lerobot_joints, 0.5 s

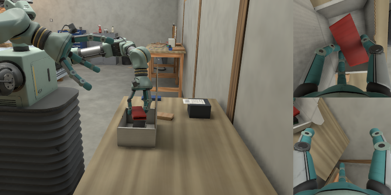R joints 3 110 33 138 -118 67 -71, 442 -311 373, 88 14 -46, 32 -89 33, 142, tips 0 -82 147, 71 41 147, -71 41 147. L joints 102 20 -99 88 -99 79 -120, 548 -1 117, 9 -31 -95, -96 -29 1, 41, tips 0 60 153, 10 -8 147, -10 -8 147. Torso joints 264. Base. Camera 637 -989 503, -7 95 -31, 100 8 1
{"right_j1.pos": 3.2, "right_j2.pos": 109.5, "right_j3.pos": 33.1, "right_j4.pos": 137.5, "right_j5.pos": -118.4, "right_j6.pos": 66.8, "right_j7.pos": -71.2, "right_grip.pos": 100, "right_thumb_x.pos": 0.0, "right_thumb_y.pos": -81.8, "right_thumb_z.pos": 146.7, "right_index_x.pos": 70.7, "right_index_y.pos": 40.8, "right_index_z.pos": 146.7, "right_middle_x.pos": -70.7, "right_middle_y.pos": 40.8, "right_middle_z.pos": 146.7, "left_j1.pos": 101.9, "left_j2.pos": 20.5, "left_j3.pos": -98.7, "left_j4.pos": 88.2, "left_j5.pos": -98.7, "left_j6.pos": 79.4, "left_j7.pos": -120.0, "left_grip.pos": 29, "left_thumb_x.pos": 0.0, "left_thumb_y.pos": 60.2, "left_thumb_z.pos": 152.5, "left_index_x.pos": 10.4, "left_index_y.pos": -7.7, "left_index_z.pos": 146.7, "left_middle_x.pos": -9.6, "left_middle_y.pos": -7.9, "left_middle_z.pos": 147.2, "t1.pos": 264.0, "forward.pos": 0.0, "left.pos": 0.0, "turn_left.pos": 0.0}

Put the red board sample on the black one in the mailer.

{"right_j1.pos": 3.2, "right_j2.pos": 109.5, "right_j3.pos": 33.1, "right_j4.pos": 137.5, "right_j5.pos": -118.4, "right_j6.pos": 66.8, "right_j7.pos": -71.2, "right_grip.pos": 100, "right_thumb_x.pos": 0.0, "right_thumb_y.pos": -81.8, "right_thumb_z.pos": 146.7, "right_index_x.pos": 70.7, "right_index_y.pos": 40.8, "right_index_z.pos": 146.8, "right_middle_x.pos": -70.7, "right_middle_y.pos": 40.8, "right_middle_z.pos": 146.8, "left_j1.pos": 96.6, "left_j2.pos": 20.3, "left_j3.pos": -100.7, "left_j4.pos": 88.8, "left_j5.pos": -102.2, "left_j6.pos": 74.7, "left_j7.pos": -117.3, "left_grip.pos": 18, "left_thumb_x.pos": 0.0, "left_thumb_y.pos": 48.1, "left_thumb_z.pos": 153.4, "left_index_x.pos": 8.4, "left_index_y.pos": 0.4, "left_index_z.pos": 144.1, "left_middle_x.pos": -8.1, "left_middle_y.pos": 0.2, "left_middle_z.pos": 145.1, "t1.pos": 264.0, "forward.pos": 0.0, "left.pos": 0.0, "turn_left.pos": 0.0}
